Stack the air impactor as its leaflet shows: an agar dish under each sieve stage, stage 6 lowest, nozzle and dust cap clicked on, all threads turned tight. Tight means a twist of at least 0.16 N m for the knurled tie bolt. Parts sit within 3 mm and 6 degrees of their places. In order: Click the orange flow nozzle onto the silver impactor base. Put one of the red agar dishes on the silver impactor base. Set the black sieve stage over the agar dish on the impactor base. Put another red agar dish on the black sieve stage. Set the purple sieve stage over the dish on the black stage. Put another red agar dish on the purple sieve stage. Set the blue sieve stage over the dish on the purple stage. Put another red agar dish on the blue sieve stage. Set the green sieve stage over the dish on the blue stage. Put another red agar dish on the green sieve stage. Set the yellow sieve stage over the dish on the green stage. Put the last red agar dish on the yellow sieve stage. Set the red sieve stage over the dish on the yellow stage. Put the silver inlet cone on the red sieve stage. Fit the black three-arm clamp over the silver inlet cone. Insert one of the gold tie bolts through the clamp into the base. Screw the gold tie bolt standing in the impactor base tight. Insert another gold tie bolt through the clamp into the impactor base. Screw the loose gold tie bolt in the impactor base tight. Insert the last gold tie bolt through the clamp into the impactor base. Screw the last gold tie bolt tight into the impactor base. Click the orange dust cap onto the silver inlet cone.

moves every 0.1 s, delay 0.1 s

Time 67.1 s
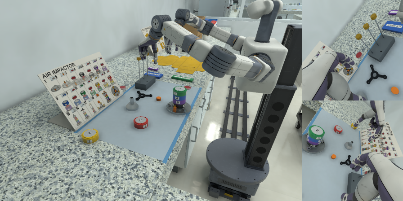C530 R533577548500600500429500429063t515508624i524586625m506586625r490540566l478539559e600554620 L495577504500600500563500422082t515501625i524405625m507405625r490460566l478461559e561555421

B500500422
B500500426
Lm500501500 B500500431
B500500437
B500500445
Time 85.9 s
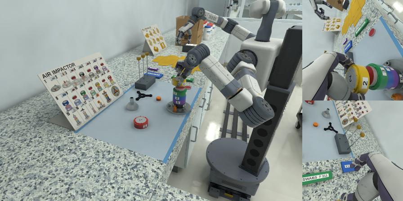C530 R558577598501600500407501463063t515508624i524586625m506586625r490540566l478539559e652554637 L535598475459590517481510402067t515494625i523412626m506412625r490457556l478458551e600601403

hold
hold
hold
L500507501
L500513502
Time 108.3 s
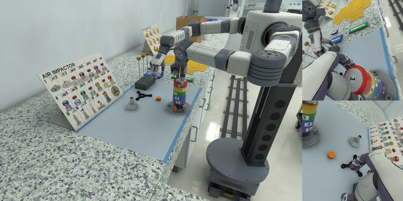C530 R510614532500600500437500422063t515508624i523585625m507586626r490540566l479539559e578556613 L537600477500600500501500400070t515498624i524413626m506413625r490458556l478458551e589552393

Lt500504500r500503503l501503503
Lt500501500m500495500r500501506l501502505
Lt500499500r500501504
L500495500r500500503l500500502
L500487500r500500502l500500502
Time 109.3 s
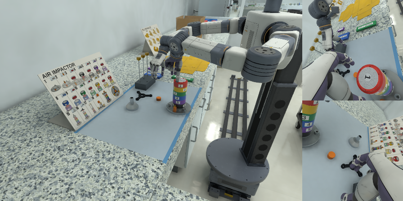C530 R510614532500600500437500422063t515508624i523585625m507586626r490540566l479539559e578556613 L527593478500600500511500401082t515502624i524405625m506405625r490460565l479461558e585550396

L449515501500481500500l500500501e481503520
L450518501500480501500e482505520
L450520501499480501500e481505523
L452522501499481501500e481508525
L451522501500481501500e482508527
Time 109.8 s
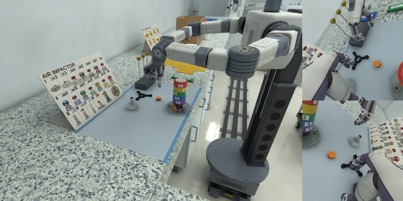C530 R510614532500600500437500422063t515508624i523585625m507586626r490540566l479539559e578556612 L501601479501600500544499410082t515502624i524405625m506405625r490460566l479461560e576551407

L452524501500481501500e480507531
L453525501499481501500
L458524501499481501500
L463524501500480501500
L472521500500483502500
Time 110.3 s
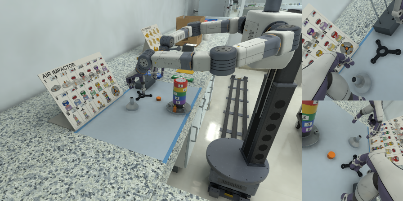C530 R510614532500600500437500422063t515508624i523585625m507586626r490540566l479539559e578556612 L477614480501600500572499430082t515502624i524405625m506405625r490460566l479461560e566556424

L482518500499487501500
L490512500499491501500
L496506500
hold
hold
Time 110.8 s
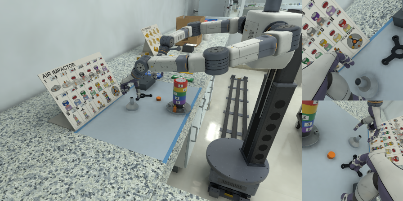C530 R510614532500600500437500422063t515508624i523585625m507586626r490540566l479539559e578556612 L470620480500600500583500444082t515502624i524405625m506405625r490460566l479461560e563559433

L500507499t500493500i500507500m500506500
L500514499t500487500i500513500m500512500
L500517499t500488500i500512500m500512500
L500514499t500488500i500512500m500512500
L500510500t500489500i500511500m500512500
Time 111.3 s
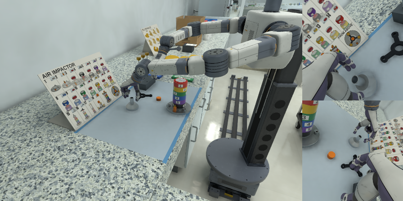C530 R510614532500600500437500422063t515508624i523585625m507586626r490540566l479539559e578556612 L470625480500600500583500444058t515490624i524418625m506416625r490460566l479461560e563561434

L500507501t500490500i500505500m500505500
Lt500498500i500504500m500505500
Lt500498500m500503500
hold
Lt501492499i500505500m500504499r500500498l500500498
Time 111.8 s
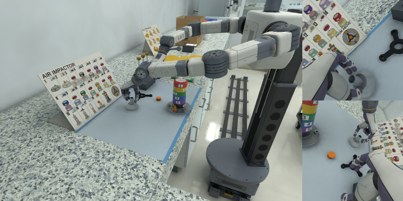C530 R510614532500600500437500422063t515508624i523585625m507586626r490540566l479539559e578556612 L470628480500600500583500444039t515480624i524427625m506427625r490460566l479461560e563563436

Lt500497500i500502500m500502500r500500499l501500500
Rt500498501i499503501m499495498 Lt501492499i500504499m500504499r500500498l500500499
Rt500492501i497510501m498481489 Lt501487497i499505498m500506498r500500497l501500497
Rt500486500i494515500m499463470 Lt501486497i499506499m500506498l501500497
Rt500484498i493515497m500465456 Lt500489497i499507499m500507498r500500497
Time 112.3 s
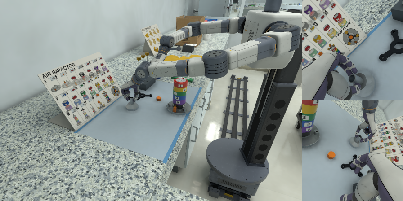C530 R510614532500600500437500422065t515502625i521593626m505571618r490540566l479539559e578556612 L470628480500600500583500444020t516468623i523434624m506433624r490460563l479461557e563563435

Rt500488498m502480463 Lt500493498i500506499m500506499r500500497l500500498
Lt500493498i500507499m500506499l500500498
Rm500500493 Lt501492498r500500497l500500498
Lt501491498i499507499m499506499r500499497l500499498
Rm500500499 Lt501490497l500499498
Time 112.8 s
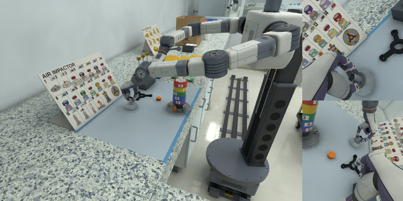C530 R510614532500600500437500422070t515488623i515601625m506544575r490540566l479539559e578556613 L470628480500600500583500444015t516466623i524437625m507437624r490460559l479461554e563563435

Lt499515502i500490501m500489502r499498506l499499505
Lt499517501i500488500m500488501r500500508l500501507
Rt501505501i500497500 Lt499505502i500498501m501497501
Rt501512501i500489500 Lt500488498i500509499m500509498r500501501l501500501
R500499500t500516501 Lt500494500i500503500m500503500r500500501l501500501
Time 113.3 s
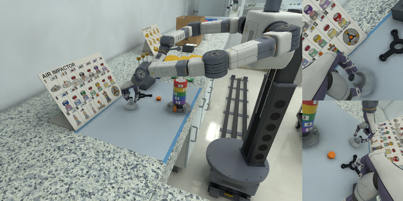C530 R510614532500600500437500422065t515491624i515597626m506544574r490540566l479539559e578556612 L470628480500600500583500444032t515477625i524430626m506430626r490459565l478461559e563563435

Rt500513500 Lt500494500i500506500m500505500r500500501
R500498500t500512500i500492499 Lt500499501i500499500m500504501l500500501
Rt500505500i500495500m500500499
R500499500500501500500t500504500m500500499 L500499500t500498499i500503499m500501499
R498502499500502500500t500505500i500496500 L500492500t501493498i499506499m500503498r500500497l500500498
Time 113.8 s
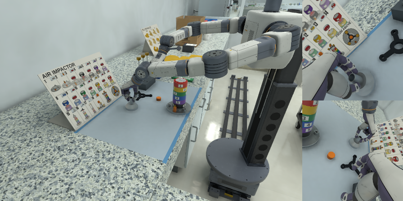C530 R510614532500600500437500423040t515509624i515584625m506544574r490540566l479539559e578555613 L470628480500600500583500444018t515469625i524435625m506437626r490460566l479461560e563563435

R495505497500502500500t500511500i500489500m500500498r500500497l500500498 L501483500500501500500t501495498m500502498l501500497
R493506495500503500500t500502500i500497500m500500501r500500499l500500501 L506473499500505500500t501494498r500500497e503485485
R492505494500505500500t500498500i500502500m500500501r500500501l500500501 L514467500500510500500t500493498i500504499m500503499r500500497l501499497e505482478
R490505493500506500500 L523461499500513500500t500491498i500505499m500504499r500500497e508481471
R488506491500506500500r500500501 L530459500501515500500t501490497i499506498m500505498r500500497l500500498e511482468
